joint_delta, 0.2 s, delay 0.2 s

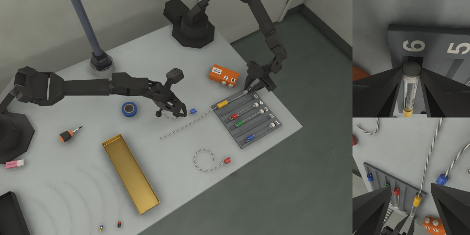R joints 60 43 53 -8 45 -37, 417 102 938, 40 49 -77, -87 -5 -49, 39. L joints -8 25 100 32 67 -122, 470 430 845, -6 -50 -86, 99 -13 0, 17. Camera 738 -234 1812, -32 31 -89, 61 79 6

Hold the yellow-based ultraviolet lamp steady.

L510446484489545558490
